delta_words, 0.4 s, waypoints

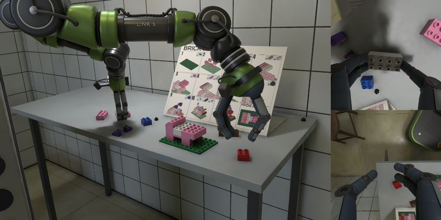R 153 265 624, 0 100 -1, -83 0 56, 33, tips 0 -26 146, 12 24 147, -12 24 147. L -189 352 1079, 0 100 0, -29 0 96, 57, tips 0 35 145, 12 -39 147, -12 -39 146. Base. Camera 1138, -2 31 95, 100 6 0

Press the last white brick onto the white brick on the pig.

R left 1 up 1 open 1t500500500i500500500m500500500 L right 55 up 64 near 53 cw 17 close 15t500475493i500522496m500522496 B500500500
